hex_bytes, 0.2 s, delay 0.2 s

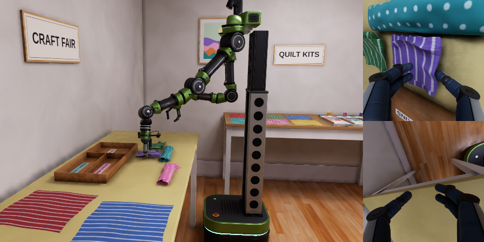R -76 424 2394, -26 96 2, 91 25 -32, 47, tips 0 -32 146, 12 31 146, -12 31 146. L -195 490 1679, 3 91 42, -6 42 -91, 43, tips 0 31 145, 12 -29 146, -12 -28 147. Base. Camera 1326, 0 18 98, 100 -1 0

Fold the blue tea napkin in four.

800800800800800800A138008008008008008008008008007FF8257A8800800800A13800800800800800800800800800800800800
